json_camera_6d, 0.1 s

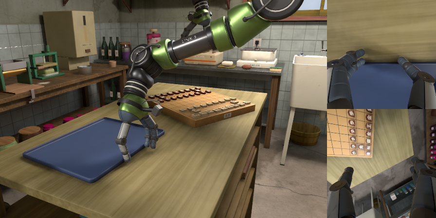R 147 -309 1251, -20 87 45, -70 -45 56, 126, tips 0 -75 146, 12 74 147, -12 74 147. L -66 108 722, 10 96 27, -59 27 -76, 75, tips 0 47 146, 12 -45 147, -12 -45 146. Base. Camera 349, -1 -95 -31
{"right": {"position": [0.147, -0.309, 1.251], "rotation": [-0.687, 0.202, -0.698, -0.697, -0.454, 0.555], "gripper": 0.126, "thumb": [0.000, -0.075, 0.146], "index": [0.012, 0.074, 0.147], "middle": [-0.012, 0.074, 0.147]}, "left": {"position": [-0.066, 0.108, 0.722], "rotation": [0.800, 0.082, -0.594, -0.591, 0.272, -0.759], "gripper": 0.075, "thumb": [0.000, 0.047, 0.146], "index": [0.012, -0.045, 0.147], "middle": [-0.012, -0.045, 0.146]}, "base": [0.000, 0.000, 0.000]}

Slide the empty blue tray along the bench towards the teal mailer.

{"right": {"position": [0.147, -0.309, 1.251], "rotation": [-0.687, 0.203, -0.697, -0.697, -0.453, 0.555], "gripper": 0.126, "thumb": [0.000, -0.075, 0.146], "index": [0.012, 0.074, 0.147], "middle": [-0.012, 0.074, 0.147]}, "left": {"position": [-0.064, 0.097, 0.718], "rotation": [0.801, 0.083, -0.593, -0.591, 0.271, -0.760], "gripper": 0.075, "thumb": [0.000, 0.046, 0.146], "index": [0.012, -0.045, 0.147], "middle": [-0.012, -0.044, 0.147]}, "base": [0.000, 0.000, 0.000]}
